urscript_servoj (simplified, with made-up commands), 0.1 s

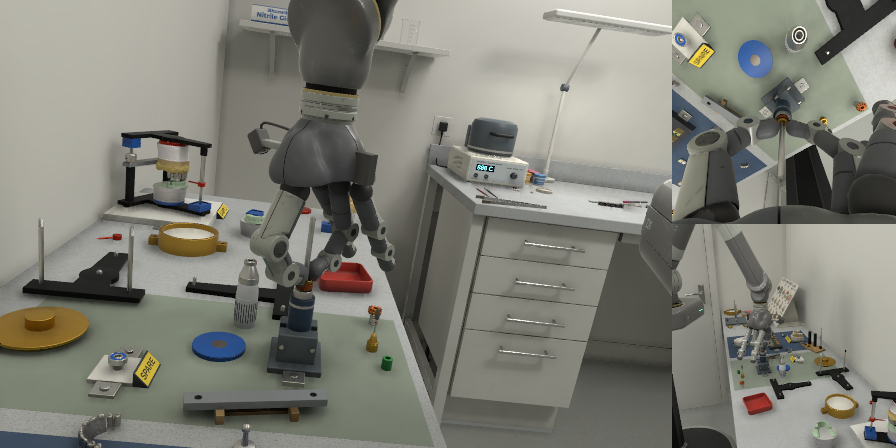R joints 12 26 8 127 -15 32 103, 480 -36 961, 0 0 -100, -34 -94 0, 7, tips 0 -18 158, 30 116 164, 0 13 160, -30 118 163. Torso joints 852. Camera 293 502 1181, 28 -92 -26, -94 -32 13
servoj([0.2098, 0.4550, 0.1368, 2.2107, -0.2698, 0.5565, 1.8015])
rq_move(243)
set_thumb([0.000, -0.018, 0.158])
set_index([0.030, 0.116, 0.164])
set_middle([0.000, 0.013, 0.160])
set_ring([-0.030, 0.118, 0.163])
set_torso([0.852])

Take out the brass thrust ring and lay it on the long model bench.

servoj([0.2102, 0.4505, 0.1374, 2.2108, -0.2699, 0.5616, 1.7993])
rq_move(255)
set_thumb([0.000, -0.015, 0.157])
set_index([0.030, 0.110, 0.168])
set_middle([0.000, 0.009, 0.159])
set_ring([-0.030, 0.117, 0.163])
